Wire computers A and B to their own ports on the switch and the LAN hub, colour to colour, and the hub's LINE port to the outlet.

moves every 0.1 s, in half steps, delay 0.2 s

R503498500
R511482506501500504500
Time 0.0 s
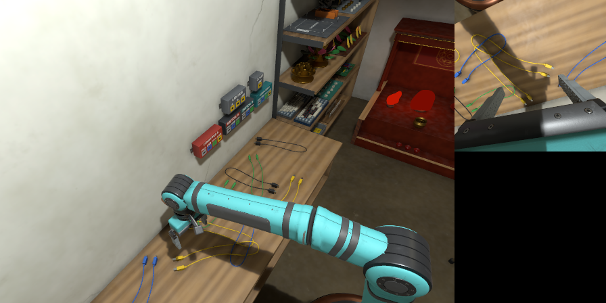C544 R456714370500600500432500427110

R523456516503502509500
R539424530505500517500
R553400541505498523500
R563388548505496528500
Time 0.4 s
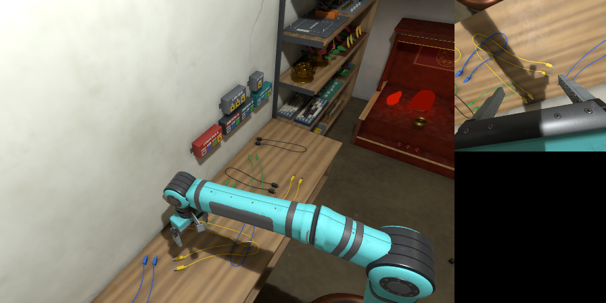C544 R458711371498600501432499427110

R569384553508494531500
R572386555510492533500
R575388558513490532500
R578394563514488534500
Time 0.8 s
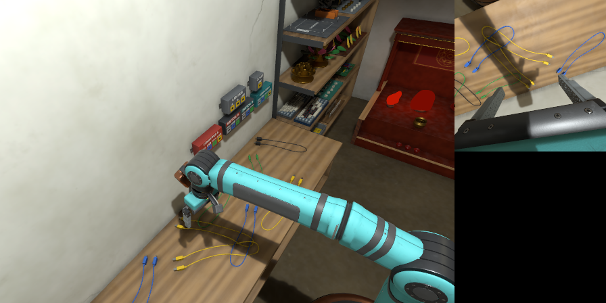C544 R468691380480598504435490425110

R582398565516488532500
R586404569520488531500
R590410571521490530500
R594416573524490527500
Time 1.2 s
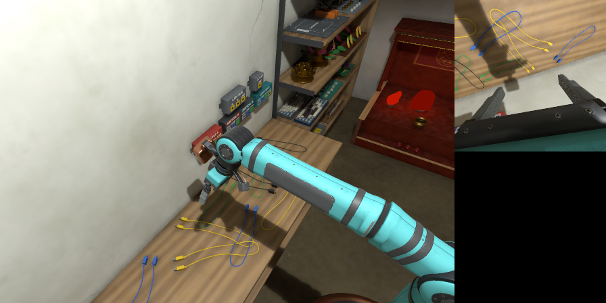C544 R479677389464593509441485420110

R598422575525492526500
R604430578527496522500
R606438581528500520500
R609448583528502517500
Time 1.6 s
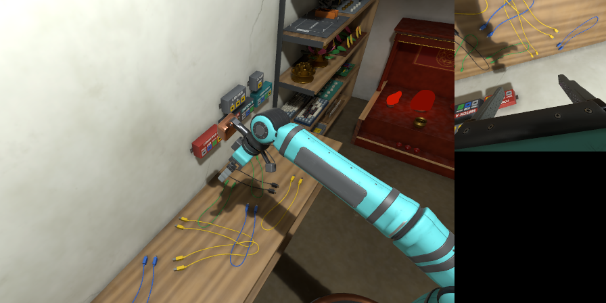C544 R494663401450584518448487415110

R613456585527506513500
R611466583524508510500
R607474579519512507500
R593484568513512504500
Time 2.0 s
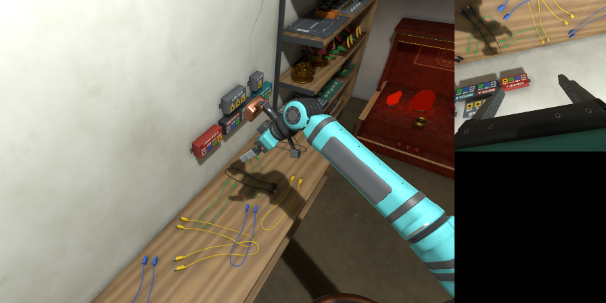C544 R512655415442576530448495415110

R576490555507514501500
R553496536
hold
hold
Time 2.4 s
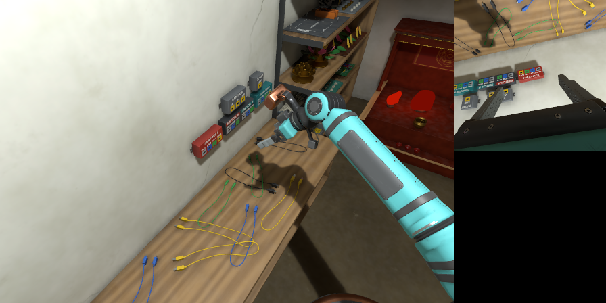C544 R526653426443572539443499418110

hold
R501498498
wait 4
R501496496
hold
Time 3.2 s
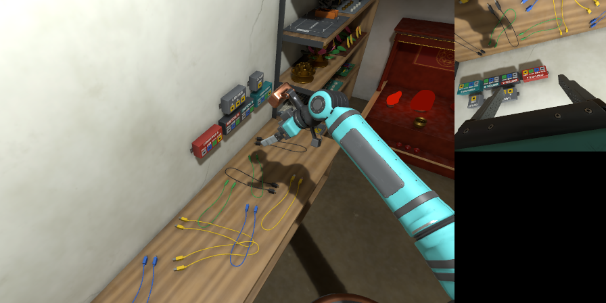C544 R529653427444572540442500419110

hold
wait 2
E510507
E535523
E566543
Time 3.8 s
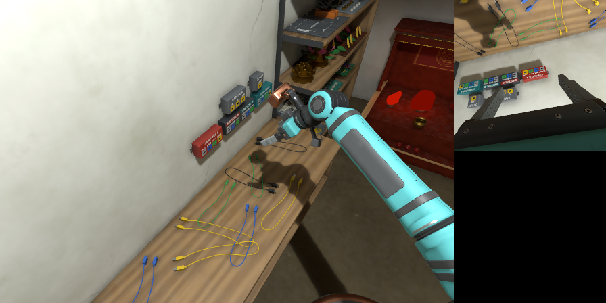C544 R529653427444572540442500419110

E587556
E586555
E562540
hold
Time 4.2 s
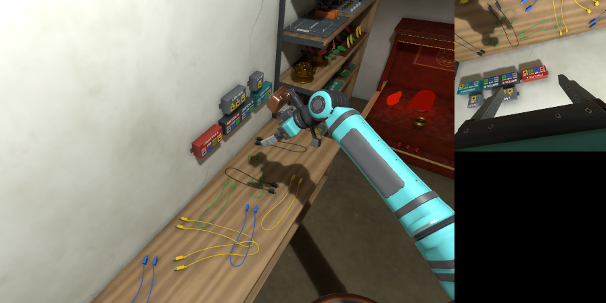C544 R529653427444572540442500419110

hold
hold
hold
hold
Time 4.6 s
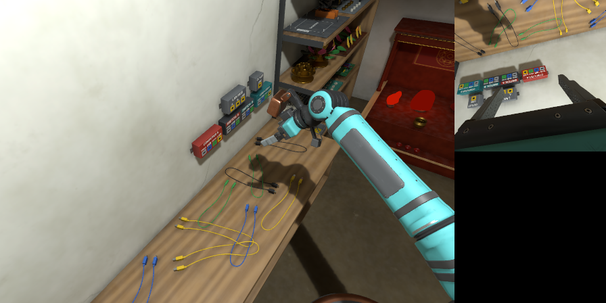C544 R529653427444572540442500419110

hold
R502506499497510500460
R500518497492520496460
R499534496488532494460
R496550495485538491460
R495564494484542490462
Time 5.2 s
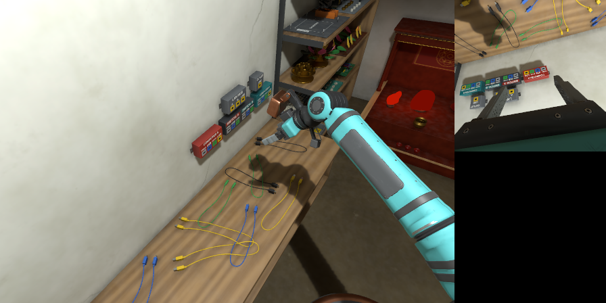C544 R529654427447574542437498423072

R493572493485544490500
R491580492487546491500
R489586491490546490500
R487594491493548490500
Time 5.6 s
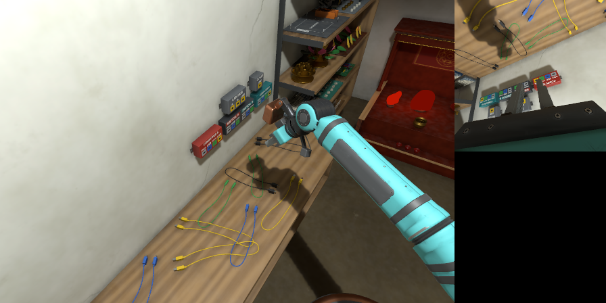C544 R528663427459579545422496437026

R487598490497548489500
R487606491499548488500
R487610490502548490500
R484616490507546492500
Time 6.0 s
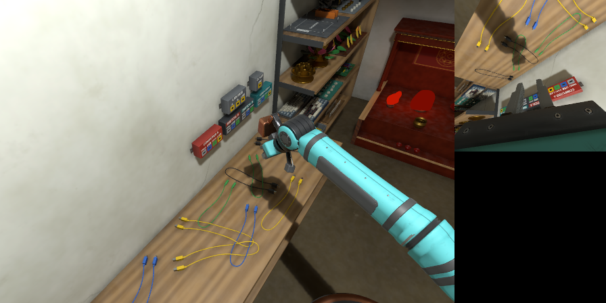C544 R525680425479584551407499463026

R482620491512546493500
R482624490518544494500
R481628491521542495500
R481630490524538496500
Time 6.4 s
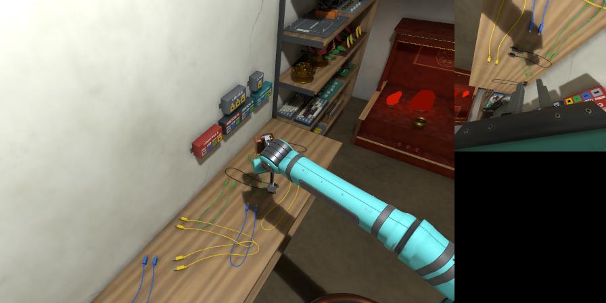C544 R523697424495583556401504485026

R478630491526534499500
R478630491530530501500
R479628492533526505500
R481622492531520508500
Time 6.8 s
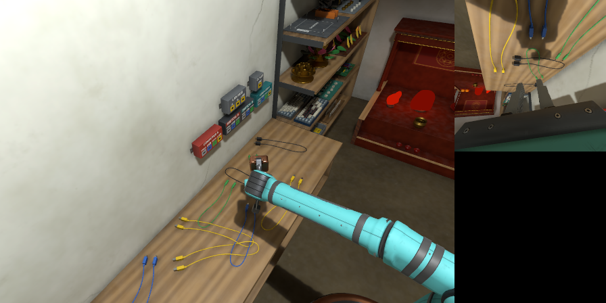C544 R519721423512574567401507510026

R485608494528516510500
R489588496520510506500
R495566497511506502500
R497540497
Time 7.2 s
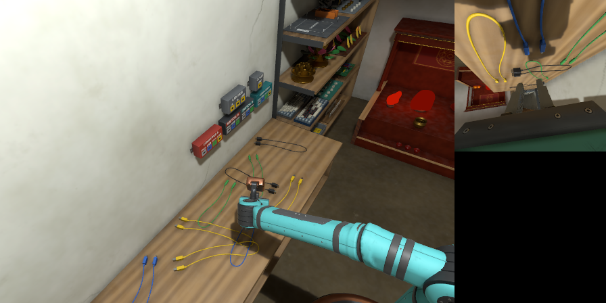C544 R516738422517563576402501521026

R501518498
hold
hold
hold
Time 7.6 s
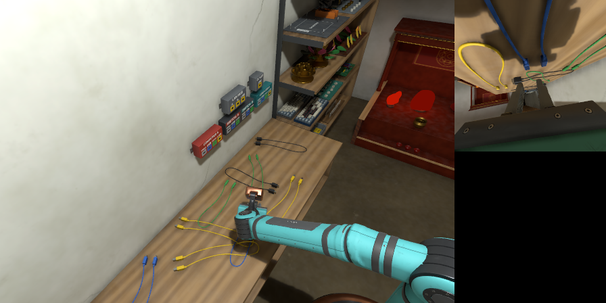C544 R515747422519559578403499524026

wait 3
R500496502
hold
hold
R502498500
hold
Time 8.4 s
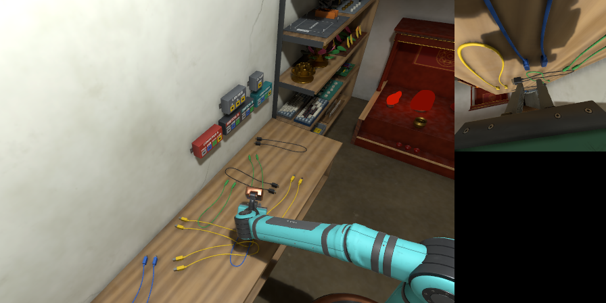C544 R515747422519560578403499524026

hold
R505522505500506500500
R507544511500510498500
R507558511500510498500
R503556505
R504544499
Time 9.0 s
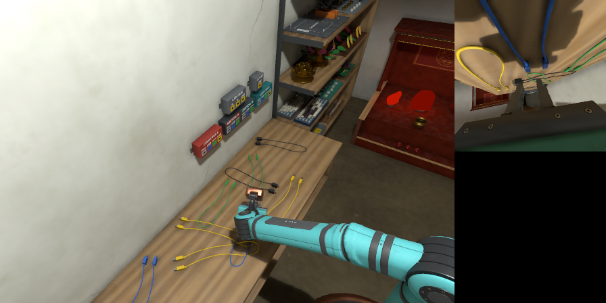C544 R516750423521560578403500526026

R503530497
R502518499
hold
hold
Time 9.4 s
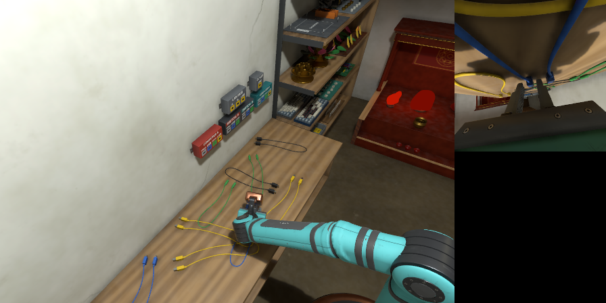C544 R516758424523560577404500528026

R502498499498500501474
hold
hold
hold
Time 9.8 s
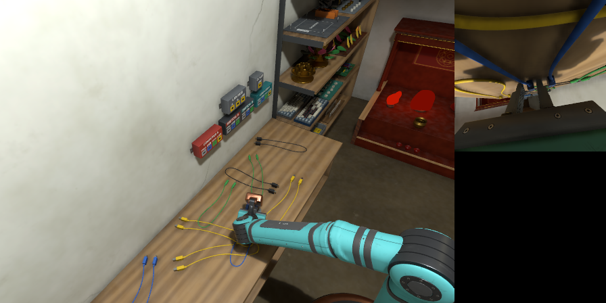C544 R516759424523560577404500528011

hold
hold
R499462498504502505500
R497426497507502510500
R495388491505502517500
